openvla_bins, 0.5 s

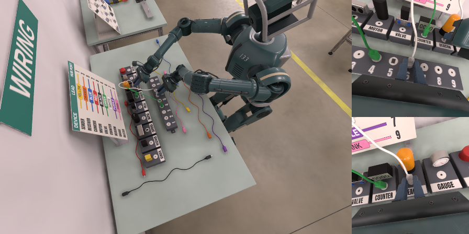R -274 -221 1130, -66 56 51, -35 -82 45, 15. L -110 -158 1091, -70 54 47, -33 -83 45, 15. Base. Camera 1740, -5 -47 -88

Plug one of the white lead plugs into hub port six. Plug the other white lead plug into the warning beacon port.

128 127 126 128 128 128 0 128 128 127 128 128 128 0 128 128 128
